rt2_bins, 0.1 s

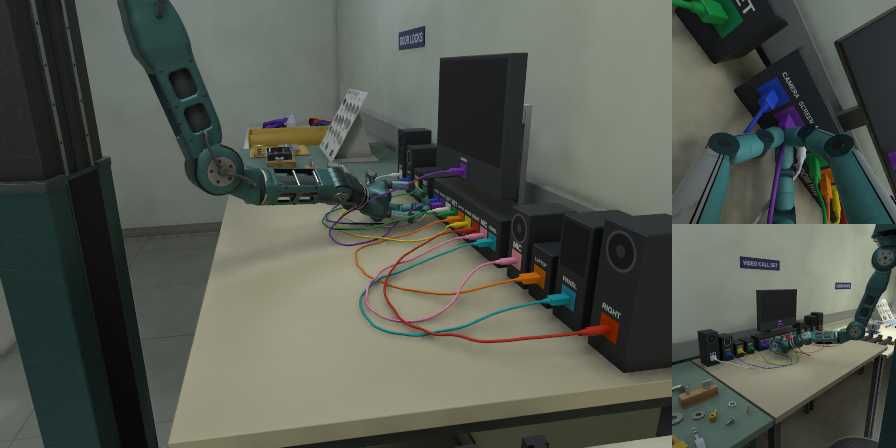R 582 265 893, 97 14 -18, 21 -85 49, 1, tips 0 -9 151, 7 4 151, -9 5 151. Base. Camera 373 -850 1210, 0 95 -30, 100 -1 -3

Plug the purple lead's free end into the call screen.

0 129 128 128 128 128 128 255 128 128 128 128 128 128 128 128 128 128 128 128
